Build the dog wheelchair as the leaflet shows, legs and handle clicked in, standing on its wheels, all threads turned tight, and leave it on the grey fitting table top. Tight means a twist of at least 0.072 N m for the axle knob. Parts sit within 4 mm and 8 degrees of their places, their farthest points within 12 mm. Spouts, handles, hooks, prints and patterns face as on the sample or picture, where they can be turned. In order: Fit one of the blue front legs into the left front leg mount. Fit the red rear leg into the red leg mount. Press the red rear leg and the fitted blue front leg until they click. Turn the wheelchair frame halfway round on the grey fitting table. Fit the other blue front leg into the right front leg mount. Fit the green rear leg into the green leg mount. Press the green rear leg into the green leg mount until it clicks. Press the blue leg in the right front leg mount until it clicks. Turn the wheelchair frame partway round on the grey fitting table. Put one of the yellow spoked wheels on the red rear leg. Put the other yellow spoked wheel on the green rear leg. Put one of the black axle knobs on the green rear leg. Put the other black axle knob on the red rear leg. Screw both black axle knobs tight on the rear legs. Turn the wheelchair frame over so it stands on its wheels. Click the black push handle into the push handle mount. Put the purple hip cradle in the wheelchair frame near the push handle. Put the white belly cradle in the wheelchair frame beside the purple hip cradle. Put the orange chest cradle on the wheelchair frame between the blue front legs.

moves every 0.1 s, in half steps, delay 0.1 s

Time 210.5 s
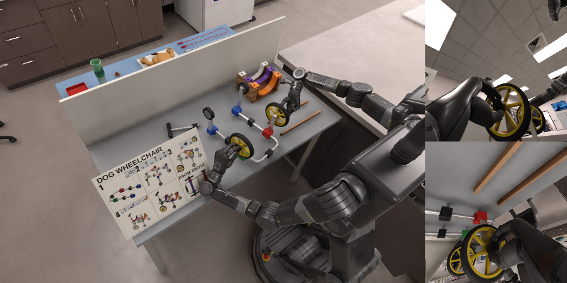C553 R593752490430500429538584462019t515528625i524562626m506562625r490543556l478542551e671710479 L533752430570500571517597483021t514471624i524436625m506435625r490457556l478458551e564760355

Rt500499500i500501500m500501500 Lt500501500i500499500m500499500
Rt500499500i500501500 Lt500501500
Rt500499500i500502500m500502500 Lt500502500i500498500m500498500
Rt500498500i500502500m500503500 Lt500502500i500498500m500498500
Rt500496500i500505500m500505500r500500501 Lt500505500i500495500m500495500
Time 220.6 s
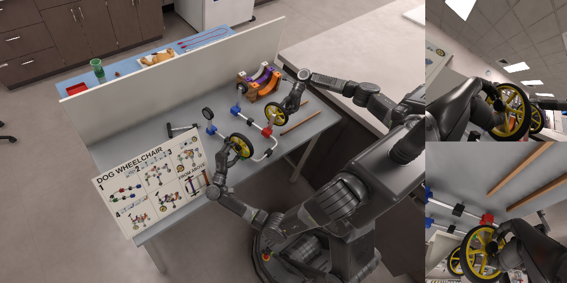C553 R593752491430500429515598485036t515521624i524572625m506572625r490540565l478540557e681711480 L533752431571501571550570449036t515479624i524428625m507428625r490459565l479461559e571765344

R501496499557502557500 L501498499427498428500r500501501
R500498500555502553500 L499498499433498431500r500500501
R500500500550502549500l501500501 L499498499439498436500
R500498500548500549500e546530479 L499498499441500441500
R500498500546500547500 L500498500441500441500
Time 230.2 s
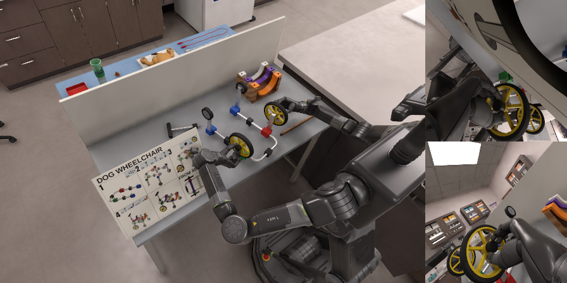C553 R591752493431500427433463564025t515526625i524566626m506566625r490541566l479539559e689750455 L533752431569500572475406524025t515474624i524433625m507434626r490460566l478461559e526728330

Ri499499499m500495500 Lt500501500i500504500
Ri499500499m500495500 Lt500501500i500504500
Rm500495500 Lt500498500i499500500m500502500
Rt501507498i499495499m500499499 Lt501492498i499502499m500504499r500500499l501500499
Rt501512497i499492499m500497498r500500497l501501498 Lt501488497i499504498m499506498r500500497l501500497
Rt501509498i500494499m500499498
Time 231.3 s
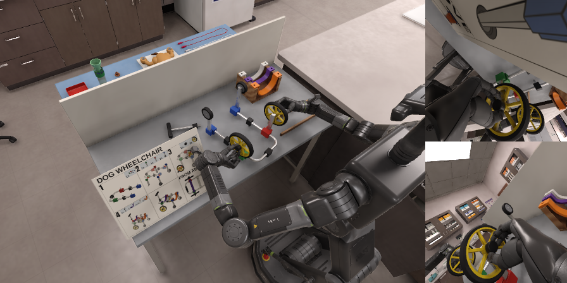C553 R591752493431500427429476567021t514527624i524564626m506561625r490541562l479539556e693749456 L533752432569500572487401512021t515472624i523436625m506436625r491460561l479460555e527728326

R503496500445500442500l500501498 L501498499573500574500t500486496i499506498m500506498l500499498
R503496500445500442500t503511498r500501497l500501498 L501498499574498576500t500485496r500499497l500499498
R500496500445500445500 L501498499573498574500l500500498
R500496500446500446500r500501498l500501498 L501498499570498572500t500486496r499499498l500499498e578578474
R501496501449500449500 L501500499564498566500
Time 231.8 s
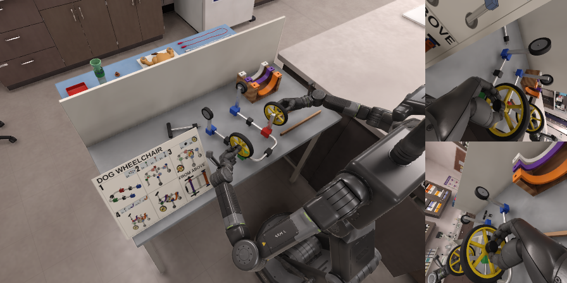C553 R591752493431500427435544561020t513527624i524564626m506561625r490541558l478540553e705733468 L533752431569500572549427453021t515471624i523436625m506436625r491459557l479459552e536733310

R501496501454500453500 L501500499558498561500
R501498501455500454500t504511497r500501499l500501499e475448531 L501500499557500560500m500507497r500498499
R500496500457500455500t504512497i499493498m500495498 L501500499558500558500
R500496500455500454500t504514497i499492498 L500500500559500559500
R500498500454500450500t503515496i498491497m500494497 L500500500564500564500
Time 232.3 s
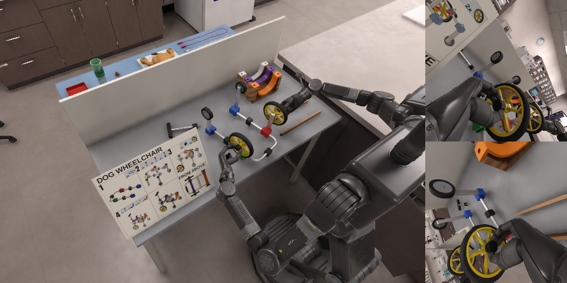C553 R591752493431499427466588532020t514528624i524564626m506561625r490542556l478542551e700718477 L533752431569500572572497431021t515471624i523436625m506436625r490458556l478458551e562758316

R500498500449500446500 L500500500568500570500
R500500500446500446500m500494498 L500500500570500572500
R499500501445500445500 L500500500573502574500
R499500499451498450500 L500498500566502568500t498487496i500507498
R499500499461498459500 L499498499552502553500
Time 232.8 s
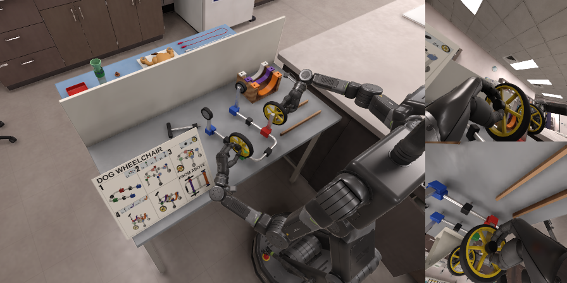C553 R591752493431500428513598487020t514527624i523564625m506561625r490542556l478542551e681711480 L533752431569500573548575455021t515471624i523436625m506436625r490457556l478458551e572765343

R500502497476500476500 L500498497531502531500
L500496497513502515500
hold
hold
Rt503514496i499493498m499496498 Lt500489497i499506498
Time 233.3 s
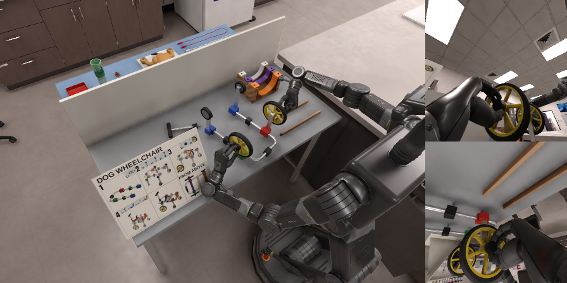C553 R591752493431500428532590469020t514527625i523564625m506560625r490542556l478542551e668710478 L533752432568500573525594477020t514471624i524436625m507435625r490457556l478458551e566762352

Rt501507498i500497499m500498499 Lt500495499i499502500m500503499
Rt499500500i500501500m500501500 Lt501500500i500499500m500499500
Rt500499500 Lt500501500
Rt500499500i500502500m500502500 Lt500501500i500498500m500498500
Rt500499500i500503500m500503500 Lt500502500i500498500m500498500
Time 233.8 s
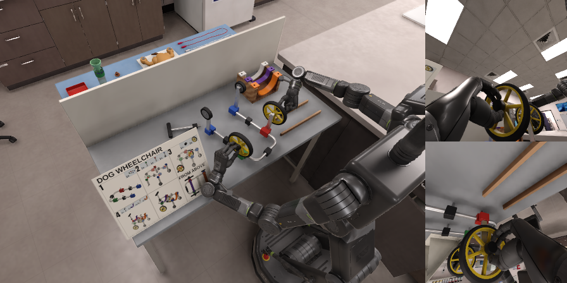C553 R591752493431500428532590469024t514524625i523564625m506561625r490542556l478542551e668710478 L533752432569500572525594476024t514473624i524435625m507433626r490457556l478458551e566762352

Rt501498500i500505500m500505500 Lt500504500i500496500m500496500
Rt501495499i500506500m500510500r500499502l501498502 Lt501506500i500495500m500495500r500500503l500502504
Ri500505500r500498506l500499503 Li500495500r500501504l500501503
Rt501498499r500500505l501498506 Lr500502507l501502506
Rt501501500r500499503l500499503 Lt501501500i499498500r500501504
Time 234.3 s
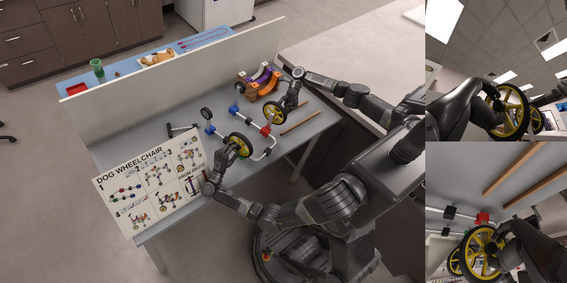C553 R591752493431500428532590469037t515519624i524571625m506571625r490541560l478541553e668710478 L533752431569500572525594476035t514479624i524429625m507428626r490458559l478460554e566762352

R501498499509498511500t500502500r500500502 L503498500490500488500r500499504l500500503
R501496499524498524500r500500502l501499503e553498510 L503498500472500469500r500500502l500500502
R504496498539500541500t500501500r500500503l501499504 L503498497451500450500r500500502l500500502e535518435
R506496497552502553500 L503498497433500434500
R504498498557502560500r500500502 L503498497427500426500r500501501
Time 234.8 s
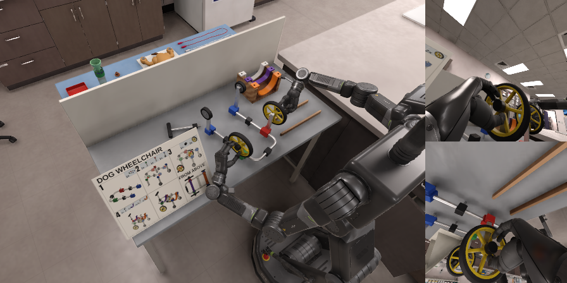C553 R591753493431500427506600494036t515521624i524572625m506572625r490541564l479539559e684712480 L533752432570501572553567448037t515479624i523428625m507428626r490459564l479461559e572765340

R503496500557500560500r500499502 L503496497430498425500r500501501
R500498500555500555500e567528485 L499498499434498432500e455468395
R500498500551502551500 L499498499437498435500r500500501
R500498500548502549500 L499498499440500438500
R501498499546502547500 L500498500442500439500
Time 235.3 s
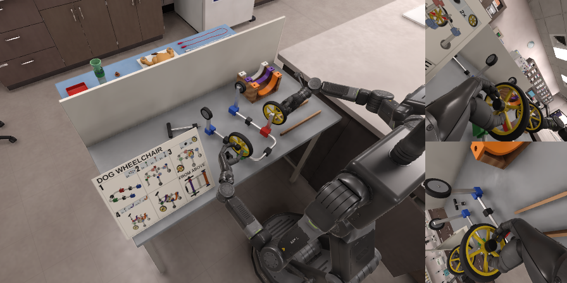C553 R591752493431500427462585536036t515521624i524572625m506572625r490540566l479539560e699718477 L533752431569500572572495431037t515479624i523428625m507427626r490460566l479461559e564759318

R501498499546500547500 L500496500442500439500
R501500499546500550500 L501496499440500438500
R500500500552500556500e502570456 L500498500433500431500
R501500501557500560500 L499500499427498426500
R501500499560500562500 L499498499424498423500
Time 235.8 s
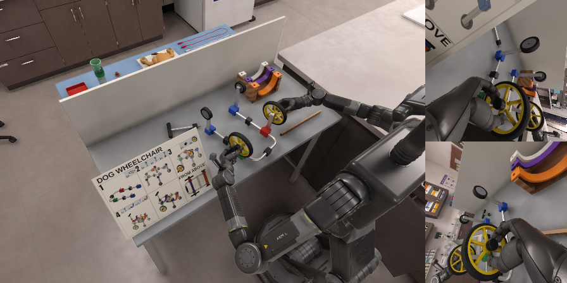C553 R591752493431500427432535564036t515521624i524572625m506572625r490540566l479539560e705733468 L533752432570500572546424455037t515479624i523428625m507427626r490459566l479461559e537735310

R503500497560500562500 L499498499423500422500
R501500499560500562500 L500498500424502423500
R499498501555500558500 L501496501432500430500
R494498503539500541500 L502494504452500448500
R492496506521500522500 L503496506476500473500
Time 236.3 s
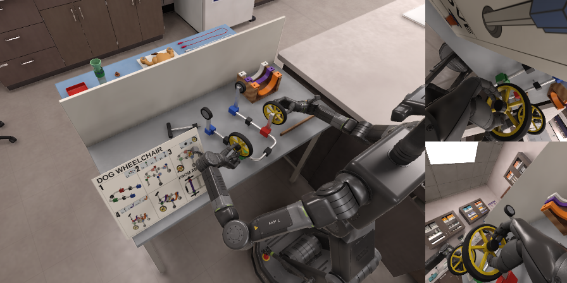C553 R591752493431499427433462564036t515521624i524572625m506572625r490540566l479539560e689750455 L532752431568500573483403517037t515479624i523428625m507428626r490459566l479461559e527728326

R497496503510498509500 L504496504491500489500
L503496500
hold
hold
Rt500503500i500496500m500497500 Lt500496500i500503500m500505500
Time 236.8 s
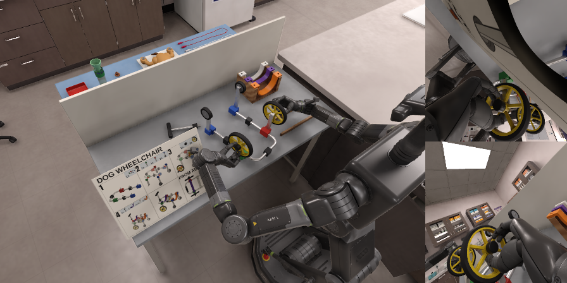C553 R590752494432500427435453560036t515521624i524572625m506572625r490540566l479539560e683749456 L532752432568500573475406523037t515479624i523428625m507428626r490459566l479461559e526728331

Rt500504500i500495500m500496500 Lt500495500i500504500m500506500
Li500504500
Rt500503500i500495500m500496500 Lt500496500i500504500m500506500
Rt500503500i500495500m500496500 Lt500496500i500504500m500506500
Ri500495500m500496500 Li500504500m500503499
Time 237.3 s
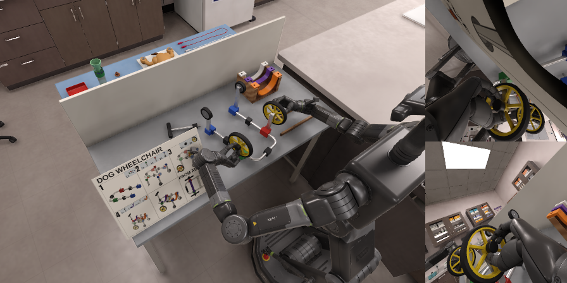C553 R590752494432500427435454560027t515525624i524566625m506567625r490540566l479539560e683749456 L532752432568500573475406523025t515474624i523433625m507434626r490459566l479461559e526728331

Rt500503500i500499500m500496500 Lt500501500i500504500m500500499
Rt500498501m500496501 Li500504500
Rt500498500m500496500 Lt500497499i500501500m499503499
R501498499t500502500i500497500m500500499 Lt501490498i500503499m499506498r500500499l500500499
Rt501510498i499494499m500498498r500501498l500501498 Lt501487497i499504498m499508498r500500497l501500497
Rt501514497i499493498m500496498r500500497l501500497 Lt501489497m500506498
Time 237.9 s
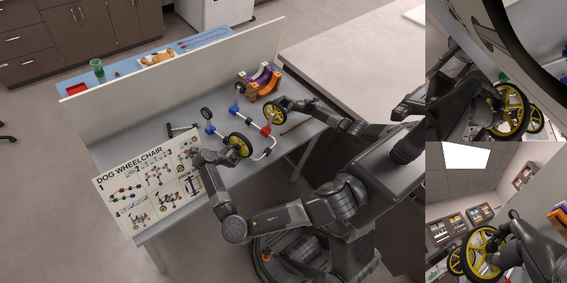C553 R590752494432500427435454560024t515525624i524564626m506563625r490540566l479539560e683749456 L532752432568500573475406523022t515472624i524436625m506436625r490459565l479461559e526728331

R503498500494500495500t500510498i499495498m500497499 L503498500504500504500t501489497i499505498m500507498r500500497
R503498500479500478500t501511498i499493498m500496499r500500497l501500497 L503498500519500520500i499506499r500500497l500500498
R503498500463500461500t501512497m500495498r500500497 L501498499537498539500l500500498
R503498500446500443500t502513497l500500497 L503498497554498557500r500500497l500500498
R503496500437502432500i499492498r499500497l500500498 L504498498564500569500t500489497r500500497l500499498
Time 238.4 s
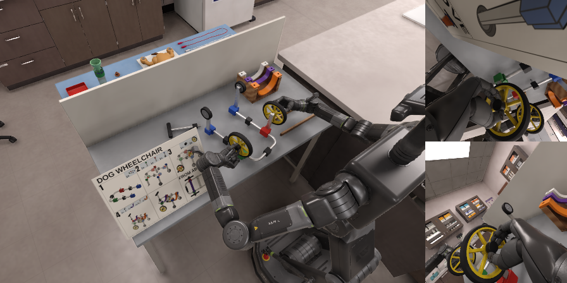C553 R590752494433500426427489567021t515527624i524563626m507562624r491540561l479539555e694747458 L532752432568499573501400499021t516472624i523436625m506437625r491460560l479460555e528728322

R503496500431502427500l500500498 L503498500569500573500t499487497l500499498
R501496499429502427500t502515496i499491497m499494498r500501497l500501498 L501498499570500575500t499484496i499507498m500507497r499499497l500499498
R500496500429500427500t503516496 L501498499571498573500m500508497l500499498
R501496501429500427500m499493498r500501498 L503498500570498572500e585586478
R501496501436502431500t504517495i498491497l500501499 L501498499566498568500r500499499l500499499
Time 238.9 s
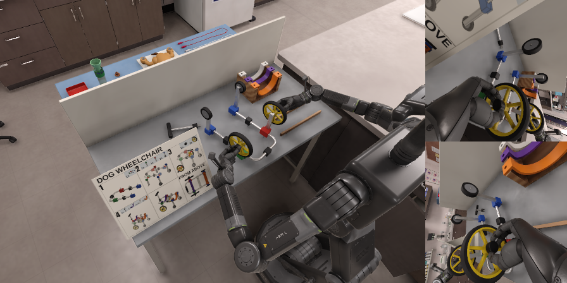C553 R590752494432500426450573546020t514527624i525563625m506562625r490541558l479540552e701726473 L533752432569500573559441444020t514471624i523436625m506436625r490459557l478459552e541740309

R500496500442500436500r499501499 L500498497560498562500
R500498500442500439500e435450527 L501500499557498560500t501490497i500505498m500506497r500498499
R500498500442500439500r500501499l500501499 L501500499557500560500
R500498500443500440500 L500498500558500561500e602572596
R500498500446500446500 L500498500554500557500t501488497e581552601
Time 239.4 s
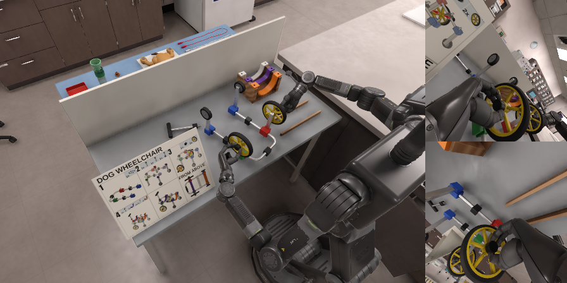C553 R590752494432501427497600504020t515527624i524563625m506561625r490542557l478541551e688716479 L533752432568500573573507432021t515472624i524436625m506436625r490457556l478458551e564759318

R500500500454500453500r500501499 L501498499545498549500t501486496i499506498m500508497
R501500499469500469500 L501498499530498533500t501484495i499507498
hold
hold
hold
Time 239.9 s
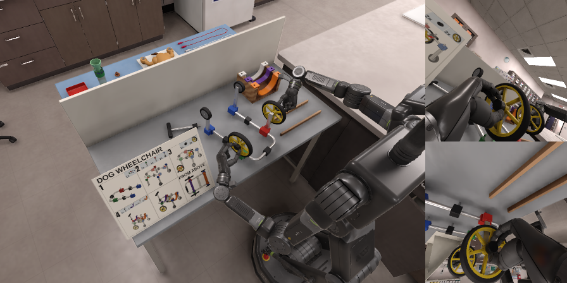C553 R590752494431501427526594477020t514527624i524563625m505561625r490543556l478542551e669711478 L533752432568499574566546440020t515471624i524436625m507436625r490457556l478458551e575766335

R503500497t503516496m500495498 Lt501486496i498506498
Rt501507499i499496499m500498499 Lt501494499i499503500m500504499
Rt499500500i500501500m500501500 Lt500501500i500499500m500499500
Rt500499500
Rt500499500i500502500m500502500 Lt500501500i500498500m500498500
Rt500499500i500502500m500503500 Lt500502500i500498500m500498500
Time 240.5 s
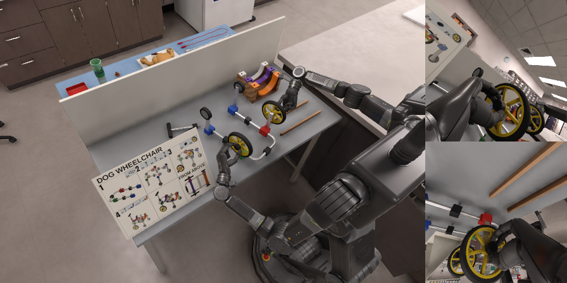C553 R590752494431500427525594477023t514525625i524564625m505561625r490543556l478542551e670711478 L532752432568500574566546440023t515473624i524435625m507435626r490457556l478458551e575766335

Rt500497499i500504500m500504500 Lt500504500i500496500m500496500
Rt500495499i500507500m500509500r500500503l500499504 Lt500506500i500495500m500493500r500502504l501502502
Rr500499504l500499503 Lt500504500i500495500m500495500r500501503l500501503
Rt501499500r500498507l501498506 Lr500502507l501502506
Ri499502500m501503501r500499504l500499503 Lr500500504l500501504
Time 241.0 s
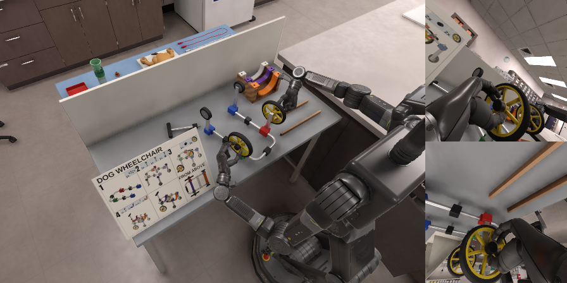C553 R590752494432500427525594476035t514520624i524570625m506570625r490542558l478541553e670711478 L533752432568500574565546440034t514478624i524430625m507428626r490458558l478460553e575766335

R501498499513500512500r500500504l500500503 L501498499491502489500r500501503
R501498499530500530500t500501500r500500502l500500502 L501498499475502474500r500500502l500500502
R504498498546500550500r500500502 L503498497460500458500r500500502l501501502
R504496498560500565500r500500502e605528498 L503496497451500447500r500500502l501500502
R504496498569500573500r500500502l501500501 L501496499445500442500r500500502
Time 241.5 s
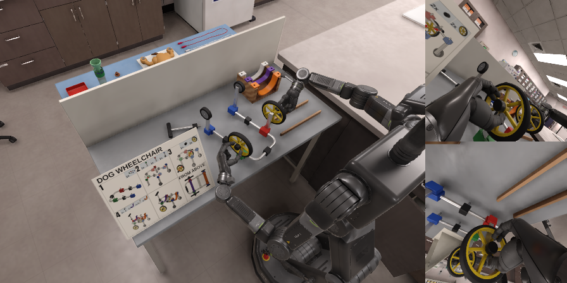C553 R590752494432500427505600495037t515521624i523572625m506573626r490541564l478540558e682714479 L532752432568500573571523434036t514479624i524428625m507428626r490459564l478461558e573765328

R501496499570500572500 L500498500443500440500l500500501
R499498499570500572500r500499501 L500498500442500439500r500501501
R500498500569500573500l500499501 L499498499442500439500
R500500500567500575500 L499498499442500439500
R500500500569502576500e497588438 L500498500440498438500
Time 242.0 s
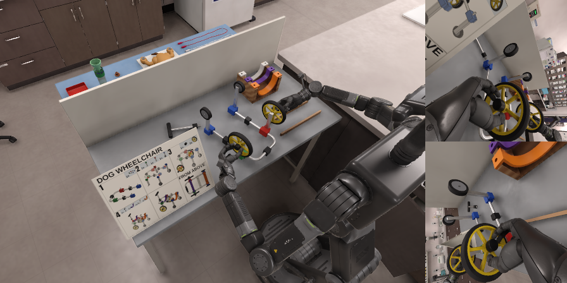C553 R590752494433500426445566551037t515521624i523572625m507573626r490540566l479539559e701728472 L533752432569500573563451440036t514479624i524428625m507428626r490460566l479461559e550748312

R501500501569502573500 L500498500442498439500
R503500500570502575500 L500498500442500439500
R501502499570500575500 L500498500442500439500
R497502500557500562500e405532468 L500498500454500450500
R493502502536498541500 L500496500472498469500
